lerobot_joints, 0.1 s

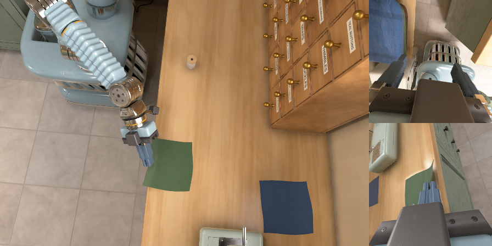R joints 94 -12 51 100 132 -30 -91, 398 -653 47, 32 -74 -59, -88 0 -47, 2. L joints -23 7 -1 79 -19 101 19, 424 202 92, 0 0 -100, 0 -100 0, 94. Torso joints 254. Camera 460 -769 870, 4 29 -96, 99 8 7
{"right_j1.pos": 94.4, "right_j2.pos": -12.2, "right_j3.pos": 51.2, "right_j4.pos": 99.5, "right_j5.pos": 132.4, "right_j6.pos": -30.0, "right_j7.pos": -90.6, "right_grip.pos": 2, "left_j1.pos": -22.7, "left_j2.pos": 7.0, "left_j3.pos": -1.0, "left_j4.pos": 78.6, "left_j5.pos": -18.8, "left_j6.pos": 101.5, "left_j7.pos": 19.0, "left_grip.pos": 100, "t1.pos": 254.2}

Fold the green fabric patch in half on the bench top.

{"right_j1.pos": 95.3, "right_j2.pos": -5.6, "right_j3.pos": 60.6, "right_j4.pos": 92.6, "right_j5.pos": 123.8, "right_j6.pos": -46.2, "right_j7.pos": -93.2, "right_grip.pos": 0, "left_j1.pos": -22.7, "left_j2.pos": 7.0, "left_j3.pos": -1.0, "left_j4.pos": 78.6, "left_j5.pos": -18.9, "left_j6.pos": 101.5, "left_j7.pos": 19.0, "left_grip.pos": 100, "t1.pos": 254.2}
